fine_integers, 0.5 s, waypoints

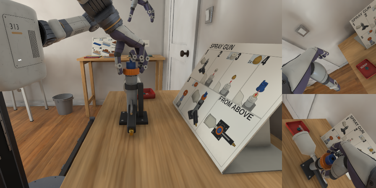R 488 -58 184, 0 -1 -100, 89 45 0, 58, tips 15 10 125, 23 83 126, 6 83 126, -10 40 66, -22 39 60. L 537 320 378, 0 0 -100, -100 0 0, 96, tips 15 12 123, 21 -106 124, 4 -106 125, -13 -107 122, -28 -104 102. Camera 505 -605 276, 3 95 -31, 100 -3 -1
48817,-5767,18382,16399,26734,-74,5775,1484,1033,12457,2339,8302,12567,587,8314,12560,-959,4048,6569,-2166,3865,5965,53665,32030,37840,22220,-22200,1,9600,1508,1201,12308,2108,-10565,12424,399,-10619,12530,-1252,-10690,12154,-2812,-10438,10221

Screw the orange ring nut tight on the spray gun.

49020,-5728,18425,5144,30954,-3,5797,1487,1074,12455,2425,8220,12562,584,8238,12560,-961,4117,6561,-2150,3859,5964,53664,32107,37810,22221,-22195,0,9600,1508,1201,12308,2108,-10565,12424,399,-10619,12530,-1252,-10690,12154,-2812,-10438,10221
